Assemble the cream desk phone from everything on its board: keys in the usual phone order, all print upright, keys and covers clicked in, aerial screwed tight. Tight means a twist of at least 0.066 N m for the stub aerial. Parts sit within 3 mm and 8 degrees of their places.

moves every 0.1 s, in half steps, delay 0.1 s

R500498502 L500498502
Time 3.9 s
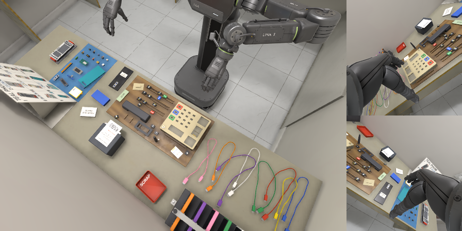C569 R435651416500600500442500419081t513490603i518589604m503590605r489590602l476588586e434612510 L533666354500600500558500581081t513510603i518411604m503410605r489410602l476412586e623622379

R500494502 L500494502
R502480502e500482498 L500480502e498482498
R502460502e500464498 L502460502e498464500
R502442502e502448498 L502442502e498448500
R501438504e502446498 L503438504e498446500
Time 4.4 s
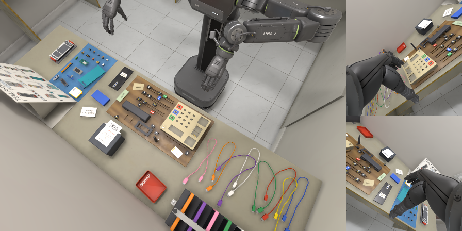C569 R434649416500600500442500419081t513490603i518589604m503590605r489590602l476588586e434610510 L533665354500600500558500581081t513510603i518411604m503410605r489410602l476412586e623619379

R501442504e500448498 L501442504e498446498
R500446502e500446498 L500446502e498446498
R500456502e498448498 L500456500e498448498
R500472502e498462498 L502472502e498462498
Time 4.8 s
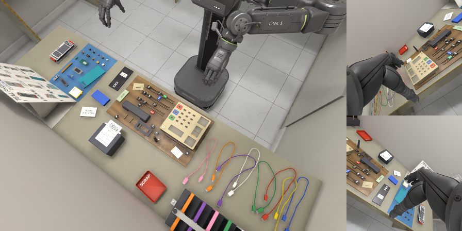C569 R435639416500600500442500419081t513490603i518589604m503590605r489590602l476588586e435601510 L533654354500600500558500581081t513510603i518411604m503410605r489410602l476412586e623610379

L502486502
R502496502
L500498502
hold
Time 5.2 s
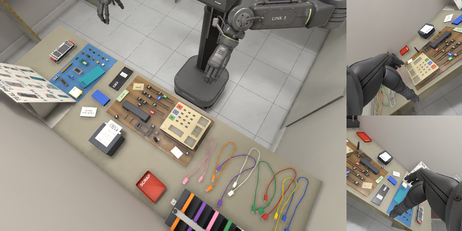C569 R434635416500600500442500419081t513490603i518589604m503590605r489590602l476588586e434596510 L533650354500600500558500581081t513510603i518411604m503410605r489410602l476412586e623606379

hold
hold
B503504500
B509512500
B516521500
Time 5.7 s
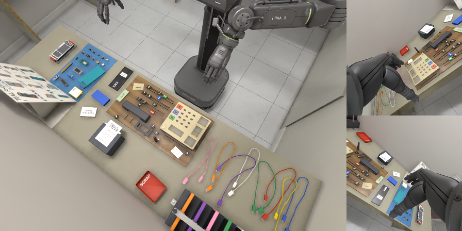C569 R435635415500600500442500419081t513490603i518589604m503590605r489590602l476588586e435596509 L533650354500600500558500581081t513510603i518411604m503410605r489410602l476412586e623606378

B523529500
B529537499
B533543499
B537548499
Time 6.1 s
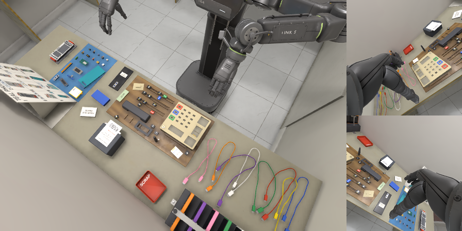C569 R440635399500600500442500419081t513490603i518589604m503590605r489590602l476588586e439596495 L538650337500600500558500581081t513510603i518411604m503410605r489410602l476412586e627606364

B539551500
B541553500
B541554500
R502498502 B540552499
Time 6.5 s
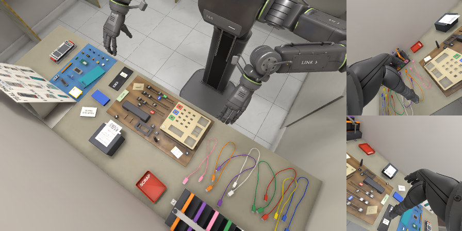C569 R448635372500600500442500419081t513490603i518589604m503590605r489590602l476588586e447596470 L546650310500600500558500581081t513510603i518411604m503410605r489410602l476412586e635606338

B538549499
B534544499
B529538500
B524531500
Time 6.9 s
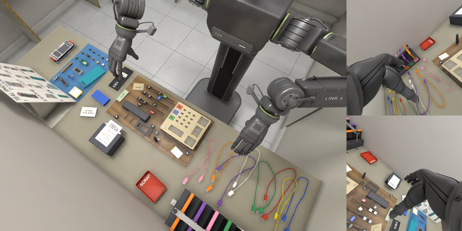C569 R454635350500600501441500419081t513490603i518589604m503590605r489590602l476588586e454596445 L553651288500600500559500581081t513510603i518411604m503410605r489410602l476412586e642606312

B518523500
B511514500
hold
hold
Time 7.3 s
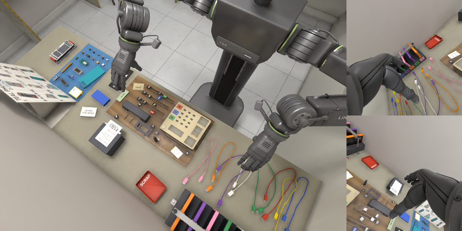C569 R458635337500600501441501419081t513490603i518589604m503590605r489590602l476588586e458596432 L556651275500600501559500581081t513510603i518411604m503410605r489410602l476412586e646606300

L502496508 B500500500
L513498503
L530502496
L550502496
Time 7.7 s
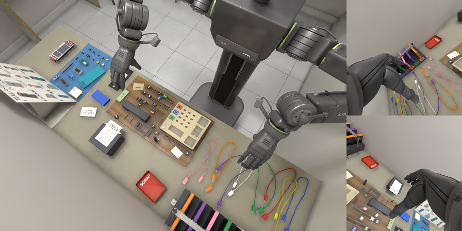C569 R458635338500600500442500419081t513490603i518589604m503590605r489590602l476588586e458596432 L557650276500600500559500581081t513510603i518411604m503410605r489410602l476412586e647606300

L567500500
L589498504
L601498506
L601498504
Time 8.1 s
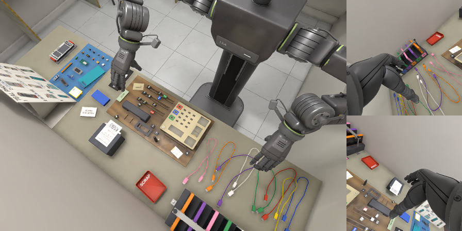C569 R458635337500600500442500419081t513490603i518589604m503590605r489590602l476588586e458596431 L566650275500600500559500581081t513510603i518411604m503410605r489410602l476412586e656612303

L590500502
L572500502
L553500501
L533498503
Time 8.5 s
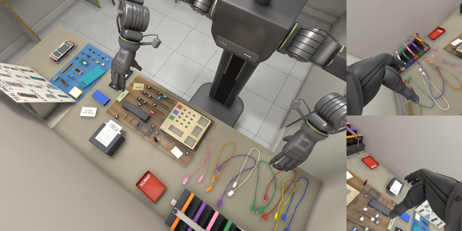C569 R458635337500600500442500419081t513490603i518589604m503590605r489590602l476588586e458596431 L583650275499600500559500581081t513510603i518411604m503410605r489410602l476412586e668623311

hold
hold
hold
hold
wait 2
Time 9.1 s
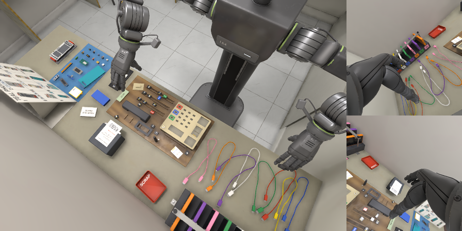C569 R458635337500600500442500419081t513490603i518589604m503590605r489590602l476588586e458596431 L586650275500600500559500581081t513510603i518411604m503410605r489410602l476412586e670626313

L501498504
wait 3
R491502514500492500500
R479508525500484500500
R465526538500470500500
R456550546500458500500
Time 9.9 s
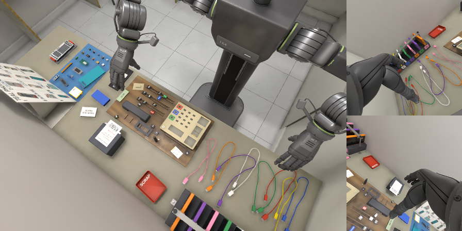C569 R457636339500600500444500417081t513490603i518589604m503590605r489590602l476588586e458598433 L586650275500600500559500581081t513510603i518411604m503410605r489410602l476412586e670626313

R455586548500444500500
R458618543500434500500
R468640535500426500500e490574539
R477650525498424500500e491560518
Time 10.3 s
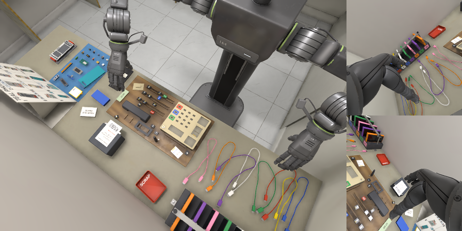C569 R449651346500600501476501403081t513490603i518589604m503590605r489590602l476588586e455610443 L586650275500600500559500581081t513510603i518411604m503410605r489410602l476412586e670626313

R485652517498424500500
R490646512498428500500
R494628509498438500500
R497604507498448500500
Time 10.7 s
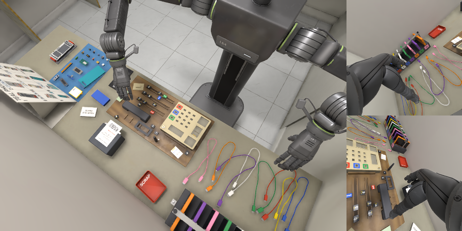C569 R446676349501600501518501402081t513490603i518589604m503590605r489590602l476588586e453619444 L586650275500600500559500581081t513510603i518411604m503410605r489410602l476412586e670626313

R499574504498462502500
R502552502498472502500
R502528502
hold
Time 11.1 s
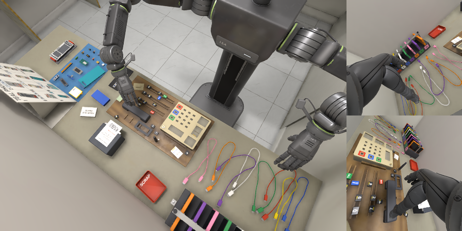C569 R446688350500600500538500407081t513490603i518589604m503590605r489590602l476588586e452624440 L586650275500600500559500581081t513510603i518411604m503410605r489410602l476412586e670626313

hold
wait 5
R503498504
hold
hold
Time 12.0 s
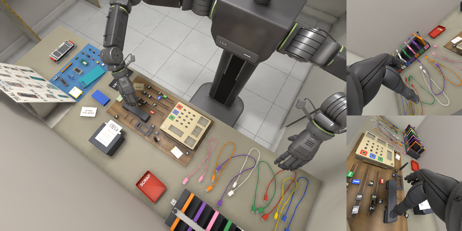C569 R446689350500600500541500409081t513490603i518589604m503590605r489590602l476588586e452625439 L586650275500600500559500581081t513510603i518411604m503410605r489410602l476412586e670626313

R500498502
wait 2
Rm500499500
Ri498500500m500485499r500493501l500499501
Ri497500500m500460487r500468497l501483506
Ri496500500m501454471r501447475l505456499
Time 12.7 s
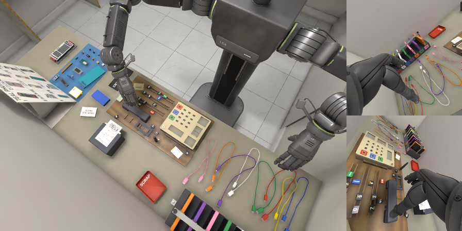C569 R446689350500600500541500409081t513490603i518589604m503589605r489590602l476588586e452625439 L586650275500600500559500581081t513510603i518411604m503410605r489410602l476412586e670626313

Ri497500500m502466462r502455458l506448476
Rm502485470r501478462l504466460
Rm501496485l501489469
Rl500501486
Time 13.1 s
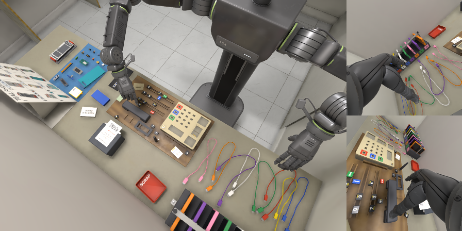C569 R446689350500600500541500409061t513490603i513589604m505537568r491534565l482532566e452625439 L586650275500600500559500581081t513510603i518411604m503410605r489410602l476412586e670626313

Rr501500498l500500496
R503496504500498500500t500505501i500495501r500500496l500500497
R504494507t500509500i499490499r500500496
R508492517500496498500t500511495i500488494
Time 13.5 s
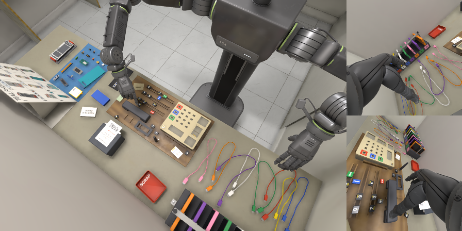C569 R446689350500600500541500409059t513491604i513587604m505537563r492534558l482533551e452625439 L586650275500600500559500581081t513510603i518411604m503410605r489410602l476412586e670626313

R512494530499490496500t500513489i500487487
R521498551500482492500t500512487i500490488e507504533
R530508576502472487500t500512491i500490493e510512547
R536526595503464483500t501511496i501491498e512516551
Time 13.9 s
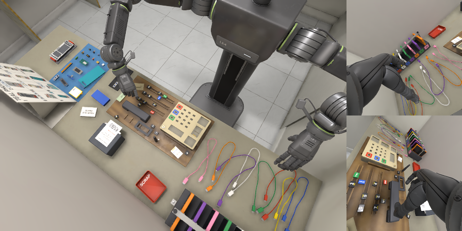C569 R448688354502600500545499411034t513507595i513570593m505537563r491533555l482533550e452626443 L586650275500600500559500581081t513510603i518411604m503410605r489410602l476412586e670626313

R540552606504456481500t500503499i500497499m500500499
R539578598506452478500t501512497i502488496m500500497r500501498l501500498
R533600579506452478500t500502499i500498500m500500499r500501500l501500500
R521602553506456480500m500500501r500500501
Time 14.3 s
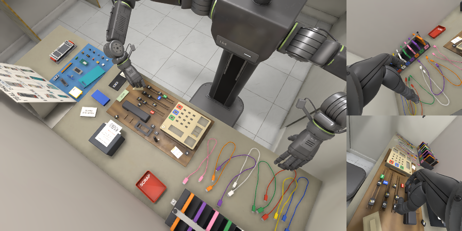C569 R454695370511599503564495423019t513517590i514561590m505537562r491534555l482533550e455629450 L586650275500600500559500581081t513510603i518411604m503410605r489410602l476412586e670626313

R512590530505466485500t500498500i500500501m500500501r500500501
R507570515506474489500t500499501i500501501m500500501
R506550507505482493500
R503532504
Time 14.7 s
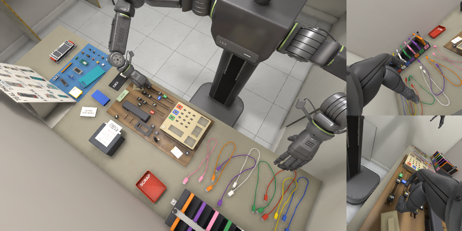C569 R457711376520598509578490439017t514519590i514558591m505537562r492534555l482533550e453634443 L586650275500600500559500581081t513510603i518411604m503410605r489410602l476412586e670626313

hold
R500504502500498500500i500501500
hold
hold
